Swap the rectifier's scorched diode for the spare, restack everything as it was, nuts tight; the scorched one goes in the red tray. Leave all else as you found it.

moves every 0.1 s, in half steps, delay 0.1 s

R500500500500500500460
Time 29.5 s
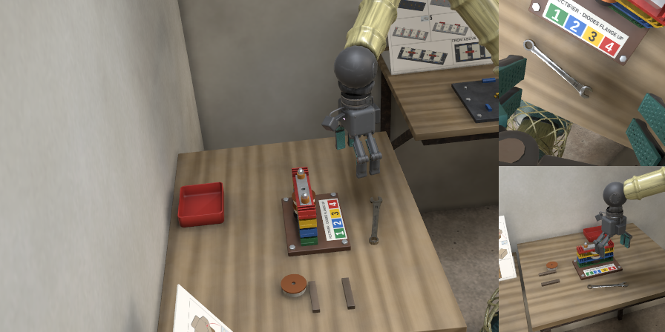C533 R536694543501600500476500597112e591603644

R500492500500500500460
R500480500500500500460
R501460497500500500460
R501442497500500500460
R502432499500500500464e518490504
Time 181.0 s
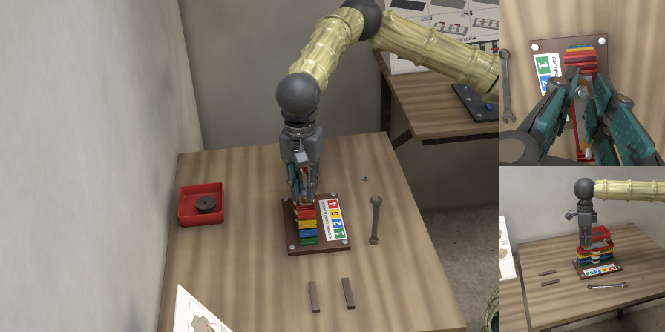C533 R505697524500600500403500525019e550648635

R500500500500396500500e488528502
R500500500501396502500e487528500
R502500499501396502500
R502500499502396499500e491524499
R502498499502396499500
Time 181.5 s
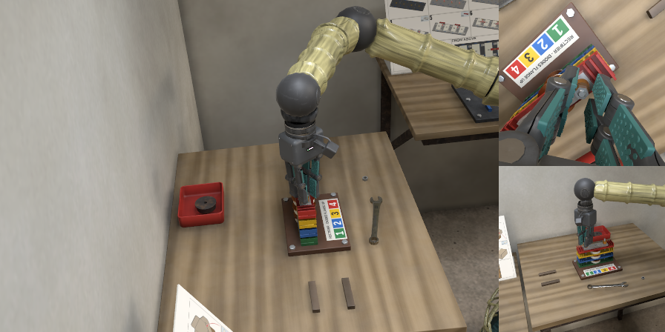C533 R505697524500600500425500434019e548655635

R499502498500398500500e491526499
R499500498501398502500
R500500500501396502500e491524499
R502498499500396500500
R500500500500396500500e493520498
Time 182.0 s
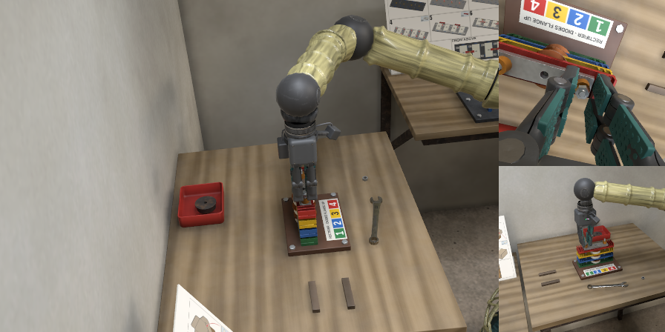C533 R505697524500600500513500401019e545661635

R500500500500406500500e492522496
R502500499500444500500
hold
hold
hold
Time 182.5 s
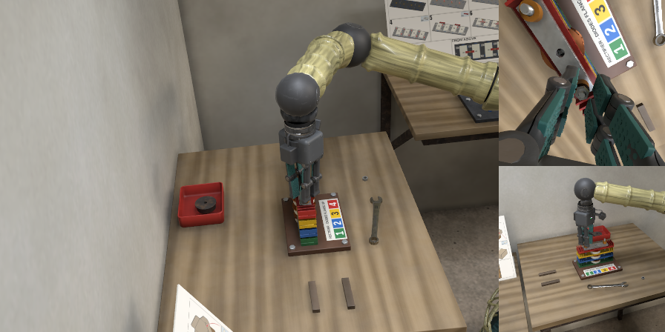C533 R505697524500600500570500429019e544665635

R499500498500500500481
hold
hold
hold
R500500500500510500500
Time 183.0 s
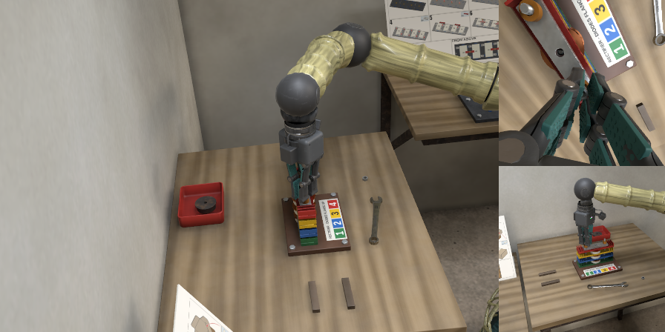C533 R505697524500600500570500428007e544665635

R500500500500548500500e502492499
R500500500500586500500
R500500500500600500500e506480500
R500500500500602500500e504486500
R500500500500604500500
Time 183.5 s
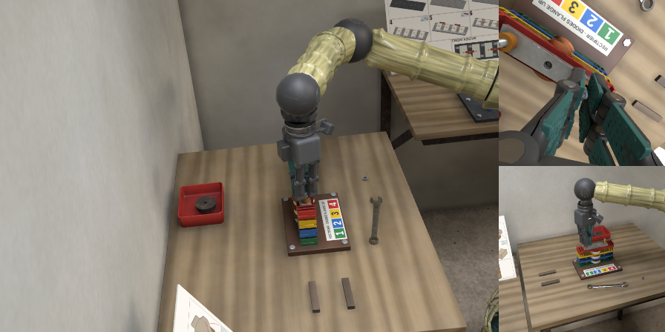C533 R505697524500600500524500403007e545662635

R500500500500604500500e508476499
R500500500500604500500
R500500500499604498500e508478499
R500500500499604498500e506480498
R500500500500602500500e508478499
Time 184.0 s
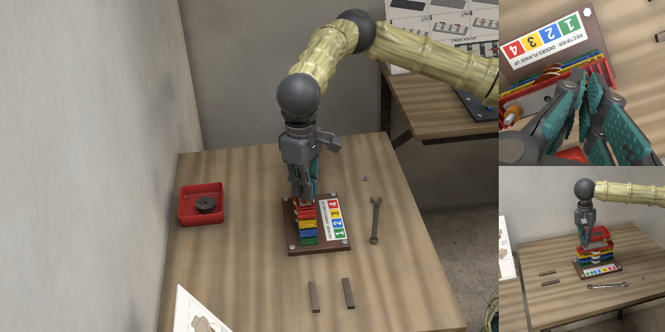C533 R505697524500600500432500426007e547656635

R500500500500602500500
R500500500500604500500e510476498
R500500500500604500500
R500500500499602498500e510476498
R500500500500604500500e510476498
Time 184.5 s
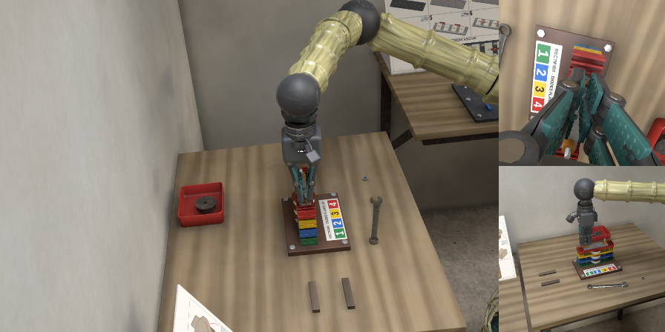C533 R505697524500600500401500515007e550649635

R500500500500604500500
R500500500500604500500e513472495
R500500500500604500500
R500500500500604500500e513472495
R500500500500604500500
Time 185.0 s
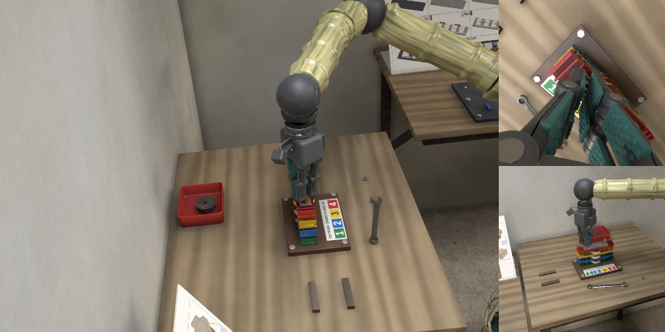C533 R505697524500600500457500590007e553641634

R500500500500602500500e514468493
R500500500500604500500
R500500500500608500500e518466491
R500500500500610500500
R500500500500608500500e521464488
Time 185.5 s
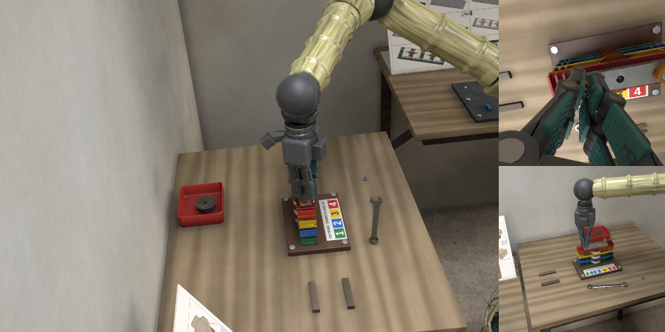C533 R505698524500600500553500585006e558632631

R500500500500608500500e520466486
R500500500500608500500e524462483
R500500500500610500500e525458480
R500500500500598500500
R500500500500558500500
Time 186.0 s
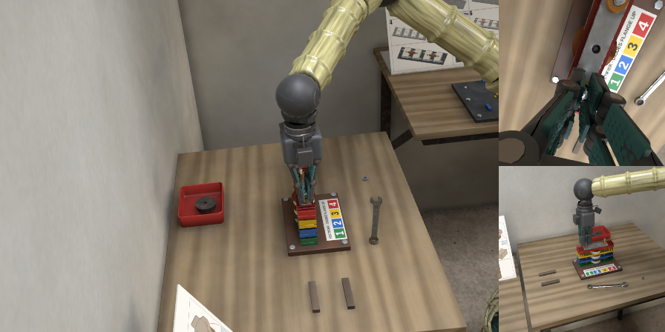C533 R505698524500600500600500498006e564622627

Re505494496
hold
R500500500501500502500
hold
R500500500500500500500
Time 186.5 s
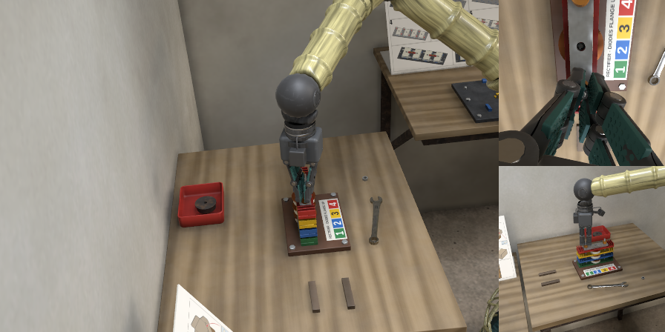C533 R505698524500600500596500473006e566619625

R500500500500500500513
hold
hold
hold
R501500497500490500500
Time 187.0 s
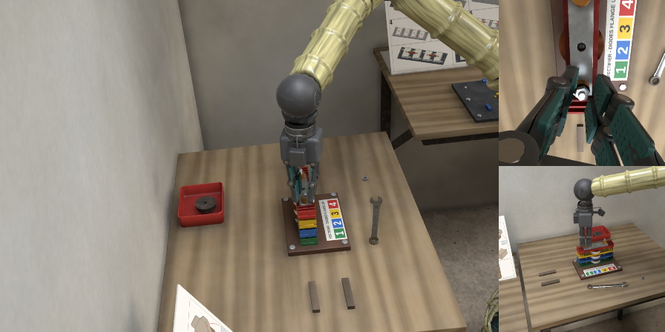C533 R505698524500600500596500473020e566619625

R501500497500450500500e485524512
R500500500500410500500
R498500501500392500500e474544522
R500498500500390500500e473544520
R502500499502392499500e476540517
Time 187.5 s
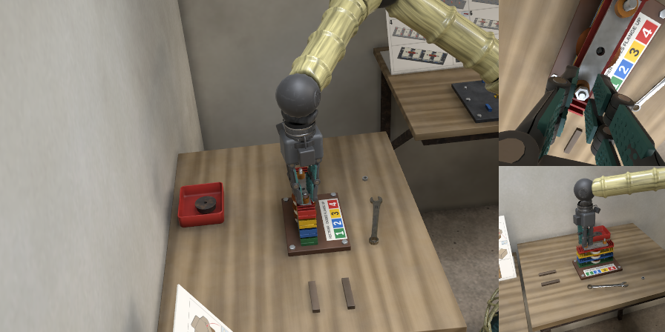C533 R505698524500600500596500529020e562625629

R502500499501394502500e477538513
R500500500501396502500
R500500500500396500500e482534509
R501500497502396499500e479538508
R499500498502396499500
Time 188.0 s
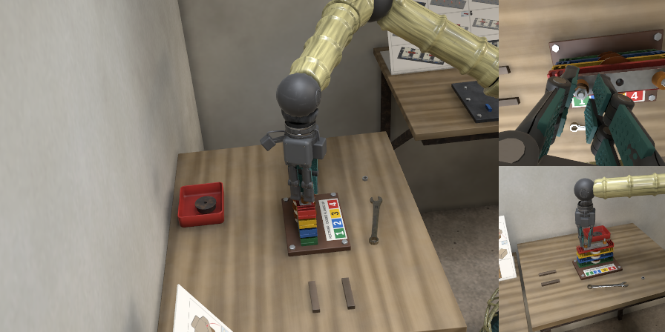C533 R505697524500600500527500596020e556635633

R500500500500396500500e486532507
R502500499500396500500e484536508
R500500500500394500500
R499500498501394502500e487528505
R502500499501396502500
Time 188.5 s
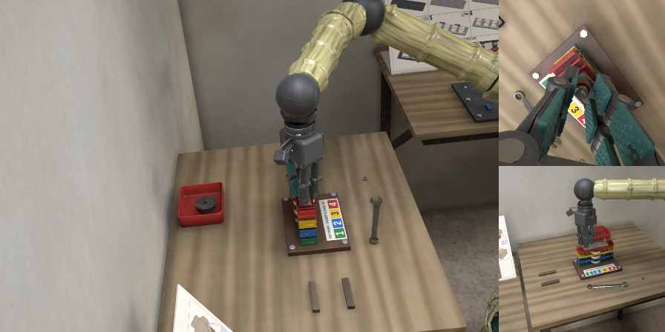C533 R505698524500600500434500575020e552644634

R500500500500396500500e488530502
R500500500502396499500e487532500
R500500500501396502500
R502500499501394502500e490524502
R502498499500394500500e487528500
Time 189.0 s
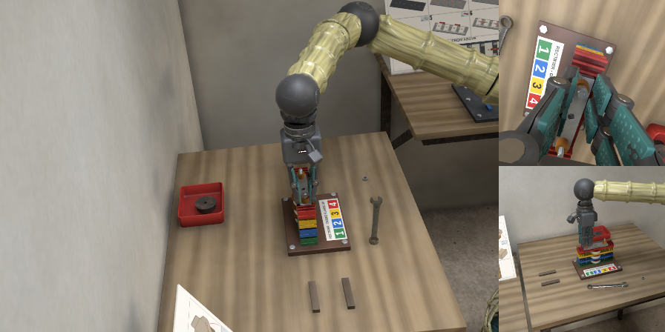C533 R504698524500600500401500487020e549651635

R499502498502396499500e489526498
R499500498501396502500e491524499
R504500499500396500500
R502498499500396500500e491522499
R500500500501396502500
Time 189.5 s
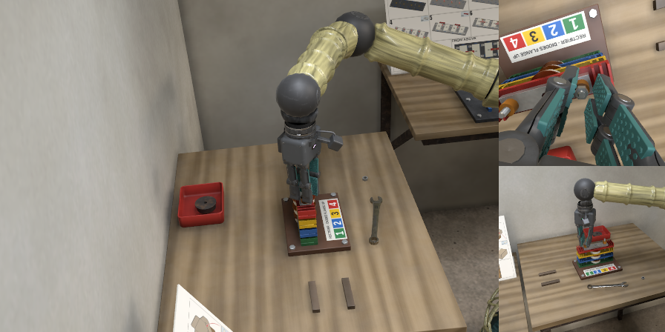C533 R505698524500600500457500410020e546658635

R500502500501400502500e493520498
R502500499500434500500
R499500498500474500500
hold
hold
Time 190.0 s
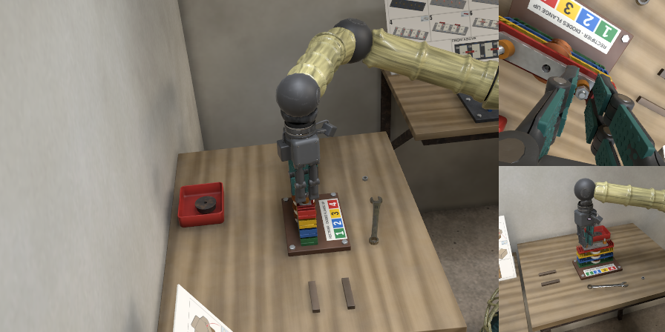C533 R505698524500600500525500403020e545662635

R502498499500502500480
hold
hold
hold
R500500500500504500500
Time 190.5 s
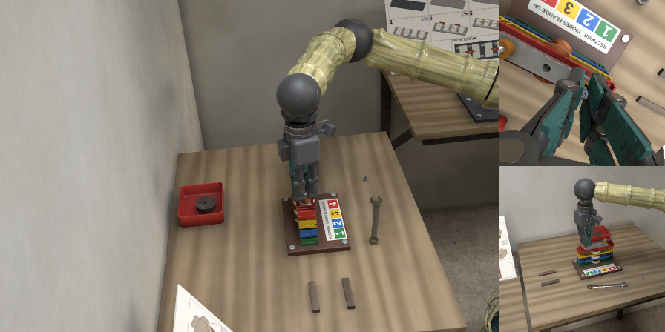C533 R505697524500600500524500403007e545662635

R500500500500538500500e499498498
R500500500500578500500
R500500500499598498500e506480500
R500500500499600498500e506482500
R500500500500600500500e506482500
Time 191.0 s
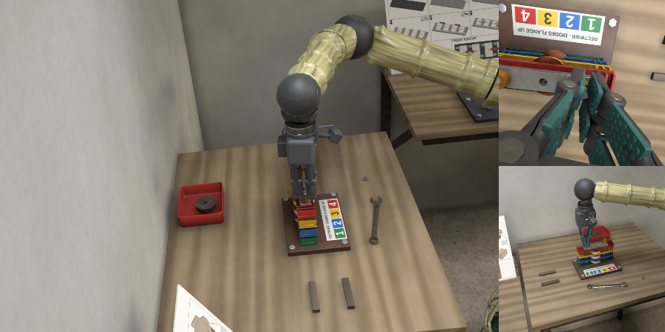C533 R505698524500600500476500403007e546660635

R500500500500602500500
R500500500500602500500e508476499
R500500500500602500500
R500500500499602498500e509476497
R500500500499604498500e509478497
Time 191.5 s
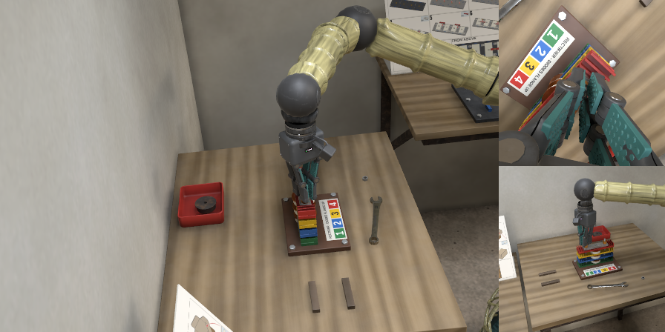C533 R505698524500600500407500464007e548653635

R500500500500604500500e509476497
R500500500500606500500
R500500500500606500500e511472496
R500500500500606500500
R500500500500606500500e513472495
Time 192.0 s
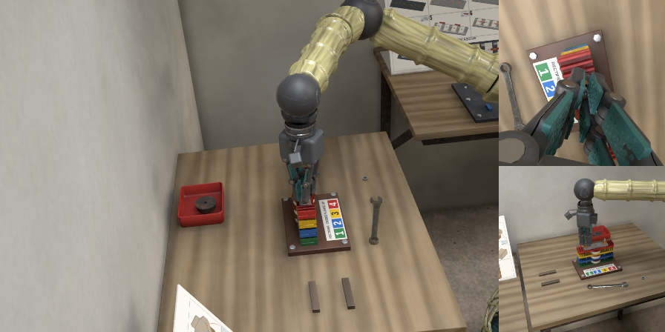C533 R505698524500600500419500558007e551646635

R500500500500606500500
R500500500499606498500e513470495
R500500500500608500500e512472493
R500500500500608500500
R500500500500606500500e518466491
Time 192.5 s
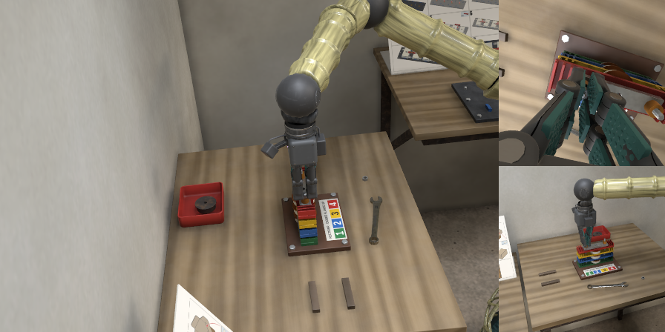C533 R505698524500600500506500600007e555638633

R500500500500606500500
R500500500500606500500e519466489
R500500500500606500500
R500500500500606500500e522462484
R500500500500606500500e520464484
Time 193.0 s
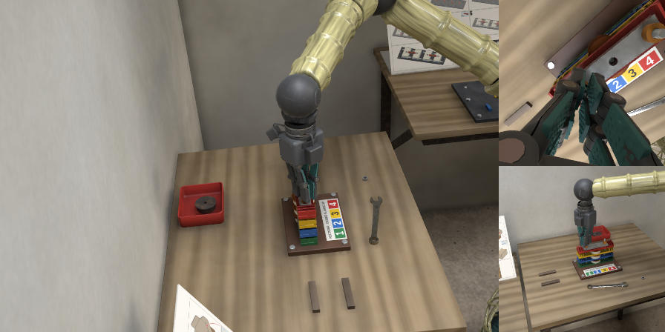C533 R505698524500600500588500548006e560628630

R500500500500606500500
R500500500500582500500e520468484
R500500500500538500500
R500500500500510500500
hold
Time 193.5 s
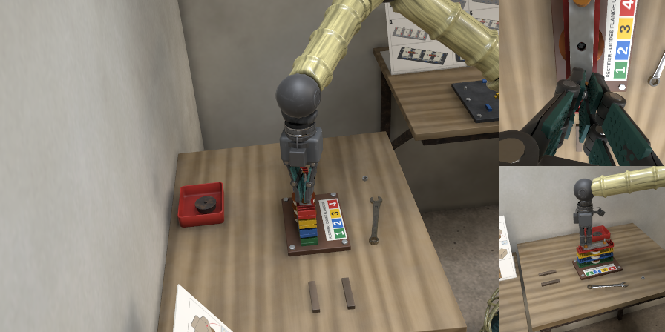C533 R505698524500600500596500473006e565620626

hold
R500500500500498500513
hold
hold
hold
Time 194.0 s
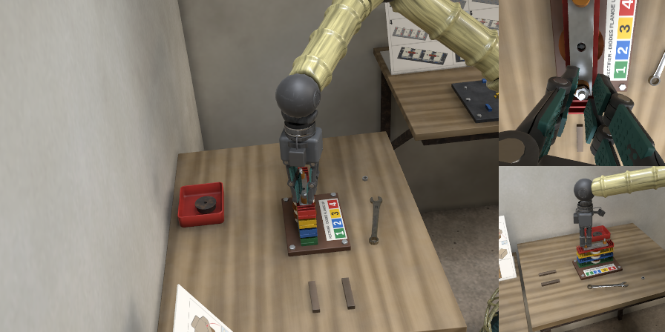C533 R505698524500600500596500473020e565620626

R501500497500476500500
R501500497500432500500e483526513
R500500500501400502500e475540520
R501500502501392502500e475542520
R500500500500392500500e476540517
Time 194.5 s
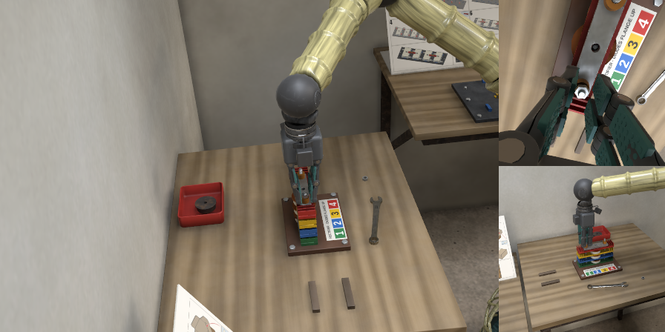C533 R505698524500600500599500517020e562625629

R501500497502392499500e477540513
R500500500502394499500
R500500500500396500500e481536511
R502498499500396500500e481538511
R500500500500396500500
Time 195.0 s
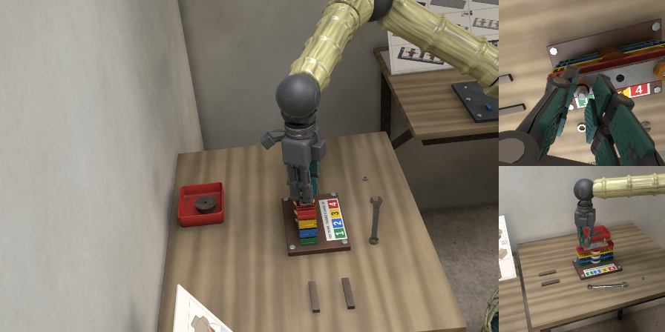C533 R505698524500600500538500592020e556635632

R500500500501396502500e486532507
R501500497501394502500
R500502500502394499500e484532504
R500500500502396499500e484532504
R500500500500396500500e487530505
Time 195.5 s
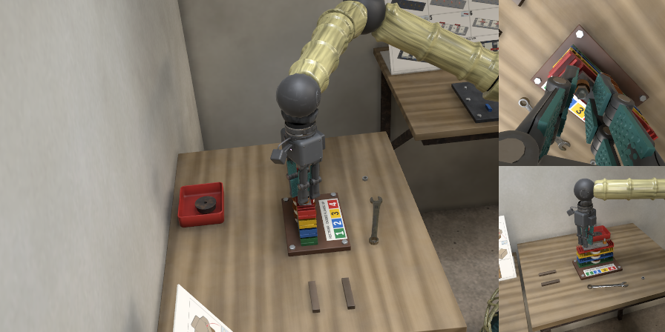C533 R505698524500600500443500582020e552644634

R502500499500396500500e487532505
R502500499501396502500
R499500498501394502500e490524502
R500500500500394500500
R501500497500396500500e489526500
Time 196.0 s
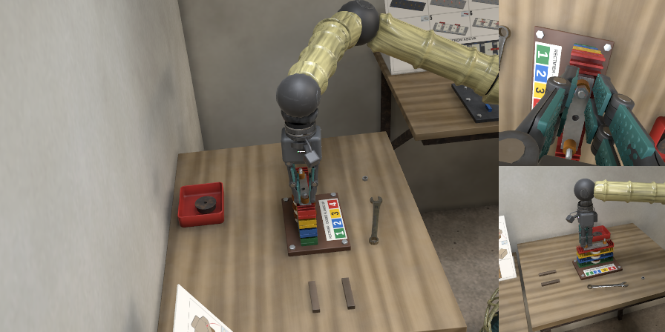C533 R505698524500600500400500498020e549651635

R502500499501396502500e489528500
R502500499503396501500
R500500500502396499500e490524497
R499500498500394500500
R499500498500396500500e491524499
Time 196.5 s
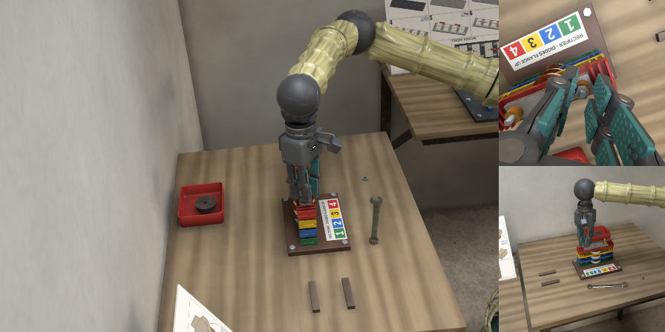C533 R505698524500600500447500415020e546658635

R502498499500396500500
R502500499500412500500e493520498
R500500500501452502500
hold
hold
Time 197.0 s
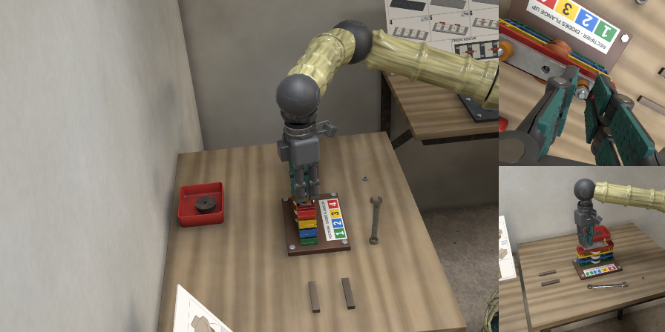C533 R505698524500600500524500403020e545663635

hold
hold
R502500499500500500480
hold
hold
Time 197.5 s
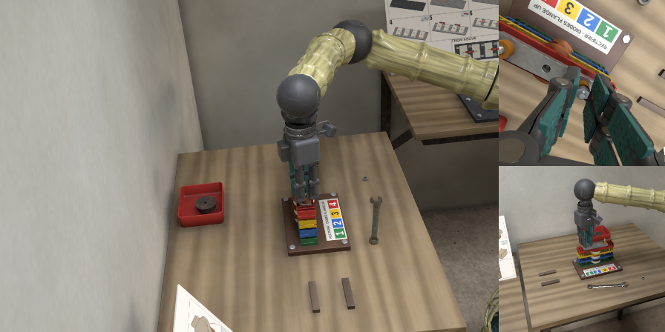C533 R505698524500600500525500403009e545663635

hold
R500500500500516500500
R500500500499558498500e503490501
R500500500499592498500e504484500
R500500500500604500500e506480500
